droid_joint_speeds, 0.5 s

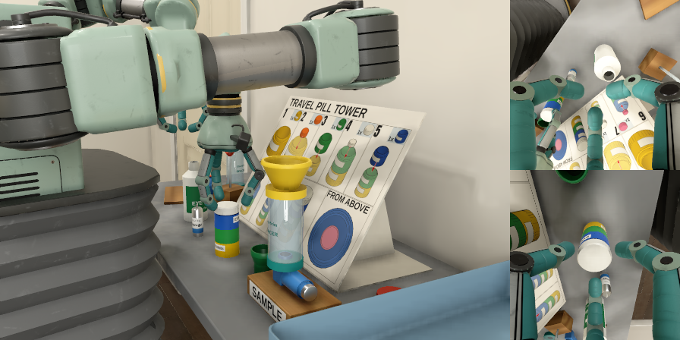R joints 96 14 -93 115 -118 105 111, 384 1 105, 0 0 -100, -73 69 0, 53, tips 0 -35 146, 30 17 146, -30 18 146. L joints 124 44 -112 121 -97 97 104, 406 199 199, 0 0 -100, 45 89 0, 28, tips 0 22 132, 19 -11 132, -19 -11 132. Torso joints 335. Base. Camera -51 -686 340, 57 79 -22, 81 -59 0

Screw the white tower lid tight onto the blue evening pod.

[0.20, -0.02, -0.21, 0.00, 0.24, -0.29, -2.14, 0.87, 0.000, 0.025, -0.003, -0.028, -0.015, -0.005, 0.026, -0.016, -0.005, 0.00, 0.00, 0.00, 0.00, 0.00, 0.00, 0.00, 0.80, 0.000, 0.000, 0.000, 0.000, 0.000, 0.000, 0.000, 0.000, 0.000, 0.000, 0.000, 0.000, 0.000]
